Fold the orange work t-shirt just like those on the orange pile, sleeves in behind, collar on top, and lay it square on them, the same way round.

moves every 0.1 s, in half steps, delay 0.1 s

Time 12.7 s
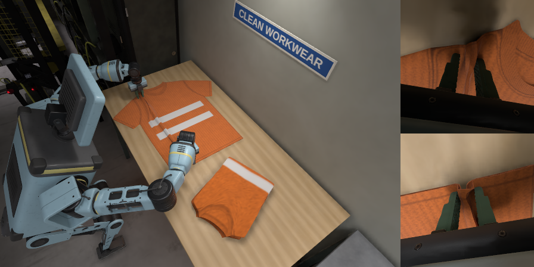C551 R491775420501600500417501444023e472712345 L405776547500600500583500555023e331722528

hold
hold
hold
R502508499500500500493 L500510500500500500493
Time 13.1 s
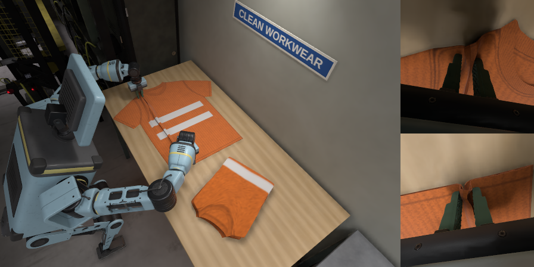C551 R491775420501600500417501444018e472712345 L405776547501600500583499555018e331722528

hold
L498508501
R502508499498500501500
R500508500498500501497 L500508500499500503497
R500508500498500501497 L500508500499500503497
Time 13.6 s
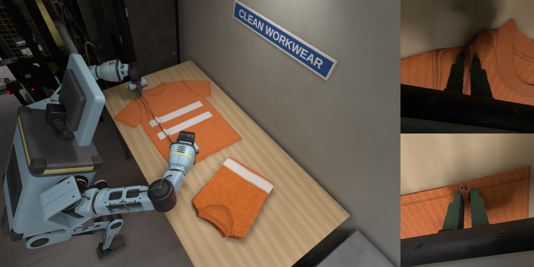C551 R491775420501600500417501444007e472712345 L405776547501600500583499555007e331722528

hold
hold
R500508500500500500495
hold
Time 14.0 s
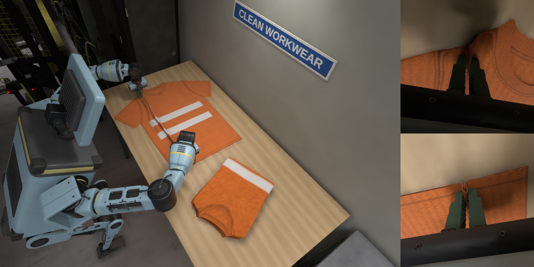C551 R491775420500600500417500444005e472712345 L405776547501600500583499555007e331722528

hold
hold
hold
hold
hold
hold
hold
L498510501
hold
L500508500
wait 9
L498510501
hold
hold
L500508500
hold
hold
hold
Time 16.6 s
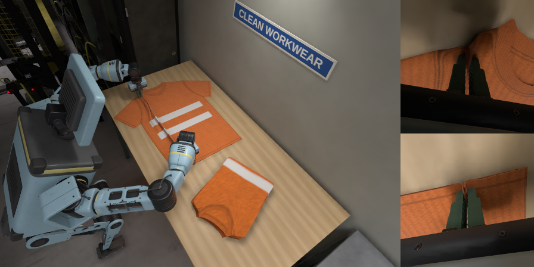C551 R491775420501600500417501444004e472712345 L405776547501600500583499555007e331722528

hold
hold
hold
hold
L498510501
hold
hold
L500508500
hold
hold
hold
hold
hold
hold
hold
L498510501
hold
hold
L500508500
hold
hold
hold
hold
hold
hold
hold
L498510501
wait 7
R502506499 L500508500
R502504499 L500506500
R500502500 L498504501
R500500500 L498502501
hold
hold
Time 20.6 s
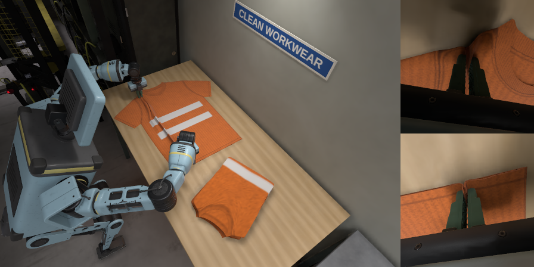C551 R491775420500600500417501444004e472712345 L405775547500600500583500555007e331722528

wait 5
L501502502500500500504
hold
L500502500
hold
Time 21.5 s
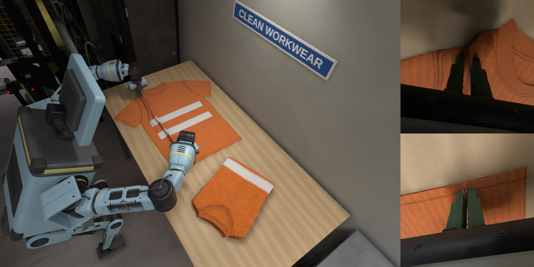C551 R491775420501600500417501444004e472712345 L405775547500600500583500555011e331722528

L500502500500500500495
L500502500500500500495
hold
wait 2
L500502500500500500490
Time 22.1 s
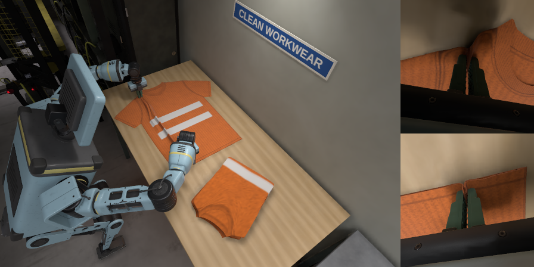C551 R491775420500600500417501444004e472712345 L405775547500600500583500555006e331722528

hold
hold
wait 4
R502492499 L501494502
R502482499 L501484502502500499500
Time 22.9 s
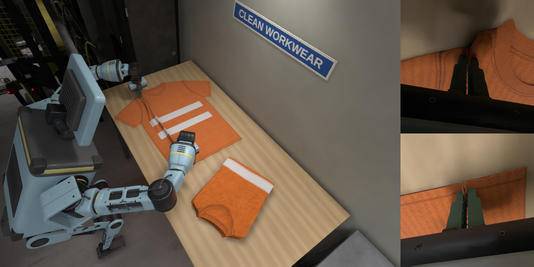C551 R491775420500600500417500444004e472712345 L405775547500600500583500555005e331722528

R503472501501500497500 L501472502
R501464502502500496500 L501462502502500496500
R501454502502500496500 L504452502502500496500
R503448501502500496500 L504448502502498496500
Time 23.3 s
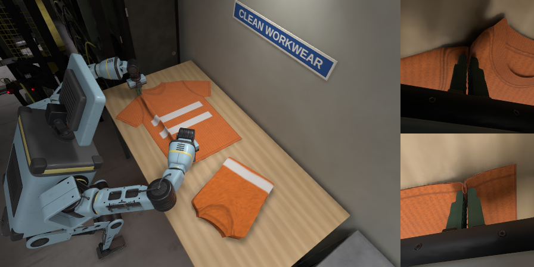C551 R492767420503600502417503444004e472709344 L406767548503600502583497555005e330719528

R504442502502502496500 L505442501502498496500
R504438502502502496500 L503436501504500495500
R503432501501500495500 L503432501504500495500e499468498
R501430502503500494500 L501430502504500495500
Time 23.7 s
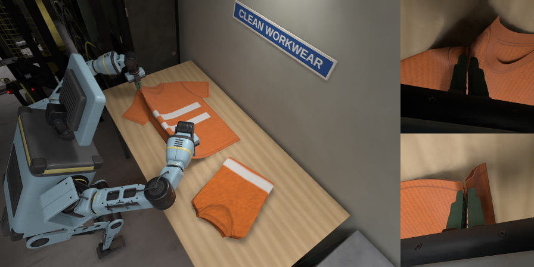C551 R492754421506600503417507445004e470703344 L407754548506600504583493555005e330714528

R502428503507500489500 L504428502507500491500
R504428502510500485500e489462485 L504428502510500485500
R505426501511500484500 L502426503512500481500
R504428502511500484500 L502428503512500481500
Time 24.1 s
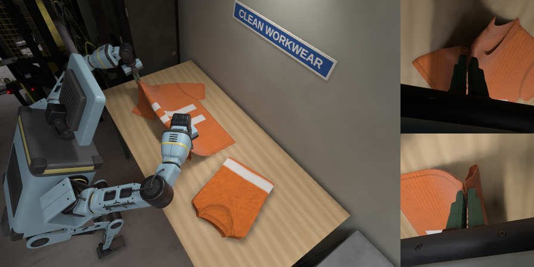C551 R493738421516598510418519445004e468695341 L407738548516598511582481554005e328709528

R504434502510502482500 L504434502510500485500
R505438501509502483500 L504438502508500486500
R504444502509500488500 L504444502509500488500
R503452501507500489500 L502450503509498488500e491478496
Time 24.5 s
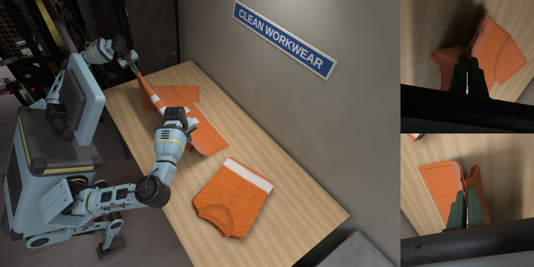C551 R494724422526595517421531448004e466690338 L408724549526595518579468552005e326706527

R503462501506500490500 L503462501507500491500
R503472501505500493500 L501472502505500493500
R501484502 L501486502
R500496500
